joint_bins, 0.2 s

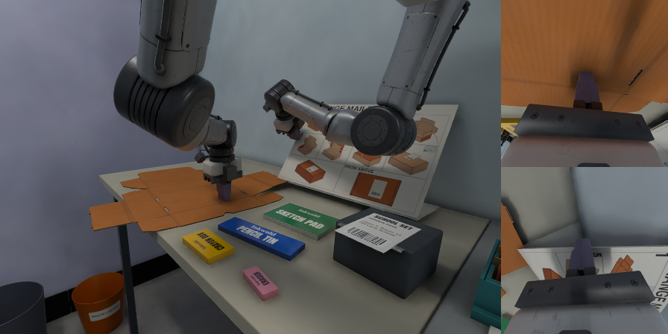R joints 6 -5 6 104 -46 -92 -16, 453 -357 163, 14 -66 -74, -4 -75 66, 0. L joints 32 0 -61 63 29 -79 45, 458 -49 16, 1 -5 -100, -12 -99 5, 0. Torso joints 499. Base. Camera -85 368 260, 70 -67 -23, -69 -72 1

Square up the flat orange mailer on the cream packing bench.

128 128 128 128 128 128 128 14 127 130 128 131 128 127 128 0 128 128 128 128
